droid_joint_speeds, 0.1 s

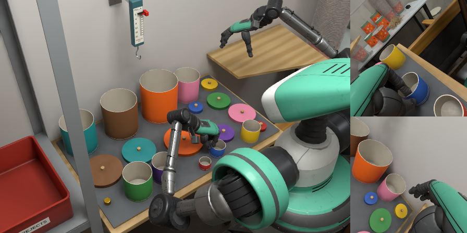R joints 85 58 -52 101 79 -87 19, 521 -242 324, -1 0 -100, 94 33 -1, 96, tips 15 -12 123, 21 106 124, 4 106 125, -13 107 122, -28 104 102. L joints 37 21 -41 100 78 -87 -56, 380 -22 50, -4 -12 -99, 30 95 -13, 0, tips 15 -41 124, 17 -52 126, 6 -45 63, -10 -43 55, -22 -41 51. Torso joints 314. Base. Camera -295 696 1111, 57 -46 -68, -61 -79 3

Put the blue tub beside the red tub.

[0.00, 0.00, 0.00, 0.00, 0.00, 0.00, 0.00, 0.00, 0.000, 0.000, 0.000, 0.000, 0.000, 0.000, 0.000, 0.000, 0.000, 0.000, 0.000, 0.000, 0.000, 0.000, 0.000, 0.00, 0.00, 0.00, 0.00, 0.00, 0.00, 0.00, 1.00, -0.010, 0.051, 0.011, -0.010, -0.051, 0.010, 0.000, 0.000, 0.000, 0.000, 0.000, 0.000, 0.000, 0.000, 0.000, 0.000, 0.000, 0.000, 0.00]
